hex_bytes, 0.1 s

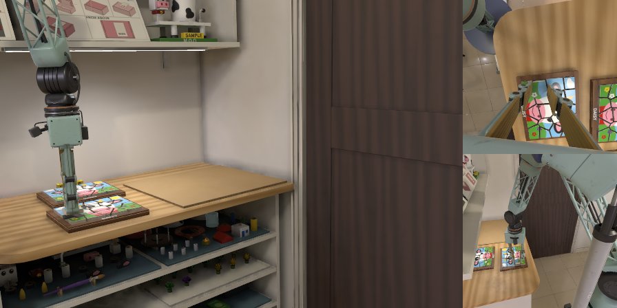R -457 358 1276, 0 100 0, -40 0 92, 43. Base. Camera 425, -1 18 98, 100 3 0

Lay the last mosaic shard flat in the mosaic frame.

800800800800800800D00800800800
